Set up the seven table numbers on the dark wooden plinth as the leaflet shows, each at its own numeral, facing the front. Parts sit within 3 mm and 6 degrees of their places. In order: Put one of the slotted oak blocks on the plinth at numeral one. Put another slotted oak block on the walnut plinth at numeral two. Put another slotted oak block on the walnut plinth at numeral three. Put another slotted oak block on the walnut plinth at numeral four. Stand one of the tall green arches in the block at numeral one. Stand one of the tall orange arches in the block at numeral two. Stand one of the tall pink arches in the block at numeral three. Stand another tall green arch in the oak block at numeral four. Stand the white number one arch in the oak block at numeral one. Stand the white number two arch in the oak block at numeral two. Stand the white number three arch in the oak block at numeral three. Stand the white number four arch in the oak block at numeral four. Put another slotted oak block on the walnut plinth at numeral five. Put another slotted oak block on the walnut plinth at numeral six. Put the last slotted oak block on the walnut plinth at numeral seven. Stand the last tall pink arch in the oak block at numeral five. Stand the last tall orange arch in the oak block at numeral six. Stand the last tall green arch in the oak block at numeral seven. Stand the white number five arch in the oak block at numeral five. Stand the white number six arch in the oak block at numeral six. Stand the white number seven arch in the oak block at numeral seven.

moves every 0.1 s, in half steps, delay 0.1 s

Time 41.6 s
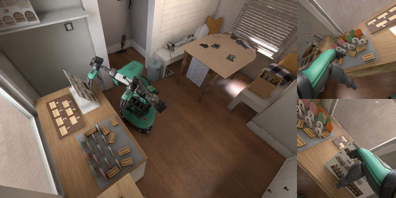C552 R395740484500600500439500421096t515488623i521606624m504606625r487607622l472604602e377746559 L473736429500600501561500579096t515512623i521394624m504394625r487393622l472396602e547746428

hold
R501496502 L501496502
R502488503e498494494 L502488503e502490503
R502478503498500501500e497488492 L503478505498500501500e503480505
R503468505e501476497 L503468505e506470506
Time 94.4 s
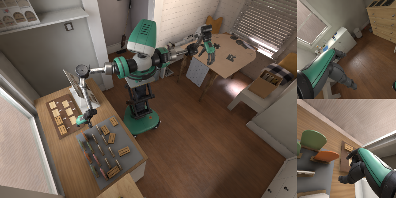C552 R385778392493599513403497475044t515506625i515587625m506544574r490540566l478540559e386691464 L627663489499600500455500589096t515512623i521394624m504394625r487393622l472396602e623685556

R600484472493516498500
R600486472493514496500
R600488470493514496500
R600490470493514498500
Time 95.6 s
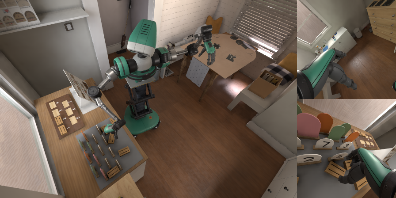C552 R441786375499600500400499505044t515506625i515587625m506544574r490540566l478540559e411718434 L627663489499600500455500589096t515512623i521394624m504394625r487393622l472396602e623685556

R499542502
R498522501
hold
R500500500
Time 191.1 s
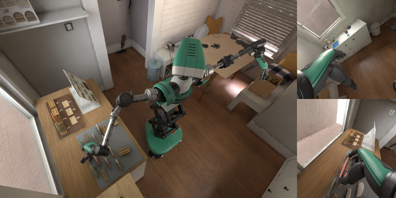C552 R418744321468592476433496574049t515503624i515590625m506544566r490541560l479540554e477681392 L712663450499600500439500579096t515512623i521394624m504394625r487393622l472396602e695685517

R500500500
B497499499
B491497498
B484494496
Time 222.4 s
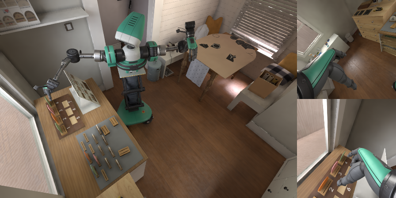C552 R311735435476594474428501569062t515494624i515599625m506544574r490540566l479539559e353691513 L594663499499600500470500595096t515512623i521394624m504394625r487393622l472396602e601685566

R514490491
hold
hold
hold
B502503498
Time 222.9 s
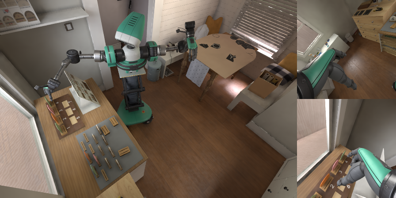C552 R313733433477594474427501568062t515494624i515599625m506544574r490540566l479539559e353692512 L594663499499600500470500595096t515512623i521394624m504394625r487393622l472396602e601685566

B508509495
B514516491
B519523487
B524529484
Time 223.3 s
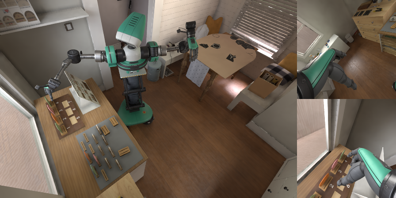C552 R315734434477594474428501569062t515494624i515599625m506544574r490540566l479539559e357692512 L596662496500600500472500596096t515512623i521394624m504394625r487393622l472396602e606685563

B529534481
R504498498 B533538479
B537542476
B540546474
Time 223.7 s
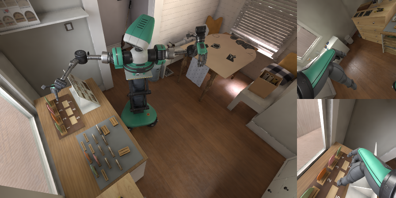C552 R327733435475594476432501573062t515494624i515599625m506544574r490540566l479539559e372692511 L611662481499600500477500597096t515512623i521394624m504394625r487393622l472396602e624685548

B543549472
B545551471
B546553470
B546553470
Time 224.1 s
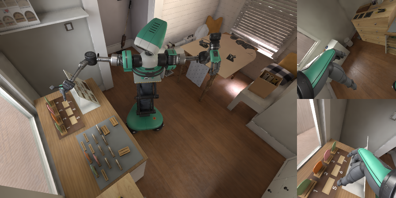C552 R341733436473594477437501578062t515494624i515599625m506544574r490540566l479539559e395692508 L628662461499600500484500599096t515512623i521394624m504394625r487393622l472396602e648685523

B545552471
B544550472
B542548473
B540545474
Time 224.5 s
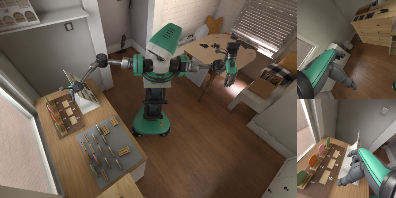C552 R361733436471594480446501584062t515494624i515599625m506544574r490540566l479539559e419692503 L650663432499600500494500600096t515512623i521394624m504394625r487393622l472396602e673685496

B536542476
B532537479
B527532482
B522526486
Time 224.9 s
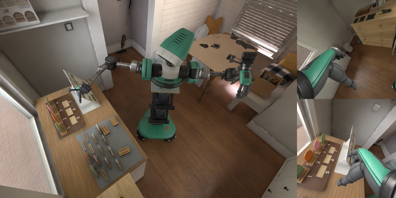C552 R374733434470594482451501587062t515494624i515599625m506544574r490540566l479539559e438692497 L661663411499600500501500600096t515512623i521394624m504394625r487393622l472396602e690685471

B517520489
B512514492
B506507496
hold
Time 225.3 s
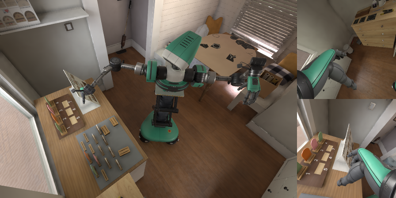C552 R383733433469594484455501589062t515494624i515599625m506544574r490540566l479539559e447692493 L669663397499600501505500600096t515512623i521394624m504394625r487393622l472396602e698685459

hold
hold
hold
hold
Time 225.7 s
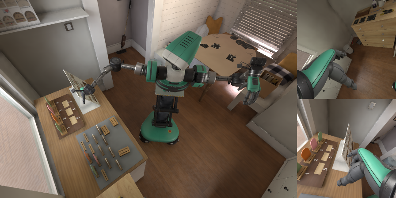C552 R382733433469594484455501589062t515494624i515599625m506544574r490540566l479539559e447692493 L668662397499600500505500600096t515512623i521394624m504394625r487393622l472396602e699685458

hold
hold
hold
hold
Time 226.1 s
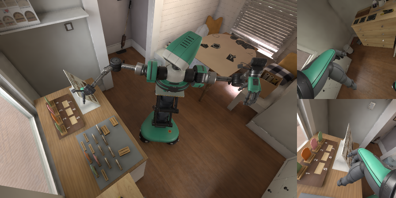C552 R383733433469594484455501589062t515494624i515599625m506544574r490540566l479539559e447692493 L669663397499600500505500600096t515512623i521394624m504394625r487393622l472396602e699685458

R501502499
R508512489500498500500
R517526477
R524544464500496500500
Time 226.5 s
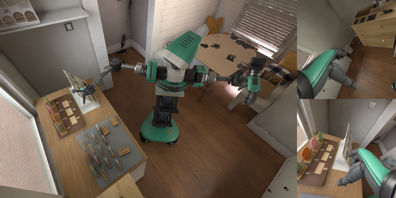C552 R383734432469594483455501589062t515494624i515599625m506544574r490540566l479539559e447692493 L668663397499600500505500600096t515512623i521394624m504394625r487393622l472396602e699685458

R532560453500492500500
R537570447500492500500
R540574444500492500500
R542574440500492500500
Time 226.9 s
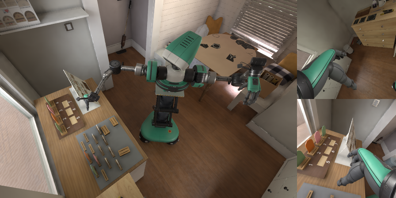C552 R390746423470594482451501587062t515494624i515599625m506544574r490540566l479539559e447696487 L668663397499600500505500600096t515512623i521394624m504394625r487393622l472396602e699685458

R540574441500492500500
R540574444499492499500
R540574444499492499500
R540574444500492500500
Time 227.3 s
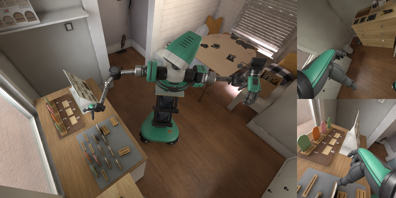C552 R398763409471594480445501584062t515494624i515599625m506544574r490540566l479539559e447704478 L668663397499600500505500600096t515512623i521394624m504394625r487393622l472396602e699685458

R539574443499492501500
R533570451499492501500
R525562466
R514546483
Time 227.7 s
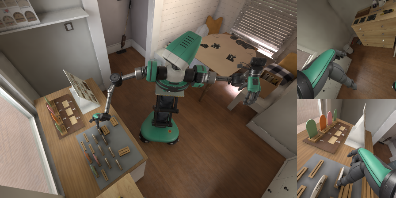C552 R407779397472594479441501580062t515494624i515599625m506544574r490540566l479539559e450714467 L668663397499600500505500600096t515512623i521394624m504394625r487393622l472396602e699685458

R504530496499498499500
R500516500
hold
hold
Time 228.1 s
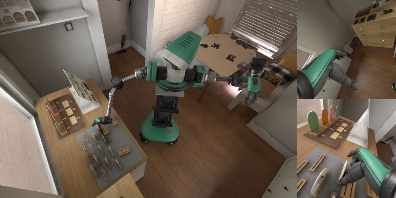C552 R408787395473594478440501580062t515494624i515599625m506544574r490540566l479539559e452718465 L668663397499600500505500600096t515512623i521394624m504394625r487393622l472396602e699685458

hold
hold
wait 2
R503514503501500501500
R503526503
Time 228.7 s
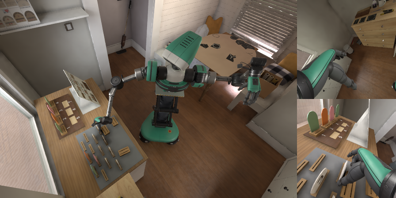C552 R408787395473594478440501580062t515494624i515599625m506544574r490540566l479539559e452718465 L668663397499600500505500600096t515512623i521394624m504394625r487393622l472396602e699685458

R503532503
R501528501
R500520500
R499512501
